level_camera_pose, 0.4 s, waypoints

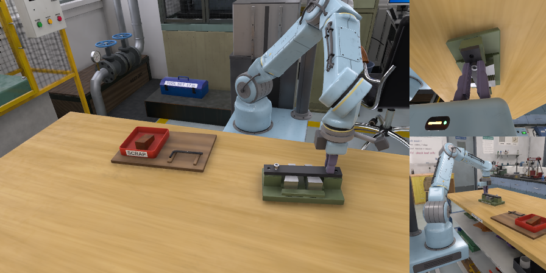R 270 470 575, 0 100 0, -15 0 -99, 12. Camera 549, -4 53 84, 100 7 0
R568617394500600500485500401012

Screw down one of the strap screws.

R566617394500600499425499434000
